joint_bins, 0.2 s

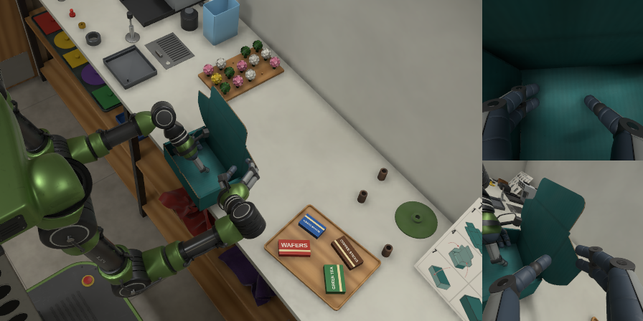R joints 18 10 106 65 -108 -1, 603 -171 205, 74 65 -18, 62 -56 55, 36, tips 0 -26 144, 12 27 146, -12 27 145. L joints -14 12 93 37 -81 83, 601 26 21, 45 -6 -89, -23 -97 -6, 67, tips 0 42 144, 12 -43 147, -12 -42 145. Torso joints 590. Base. Camera -76 -942 1679, 38 44 -81, 80 -60 5

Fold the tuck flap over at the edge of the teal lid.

119 149 95 133 127 99 45 128 130 128 128 126 128 128 126 128 128 128 128 128 128 128 143 128 128 128 128 128 128 128 128 128 128 128 128 128
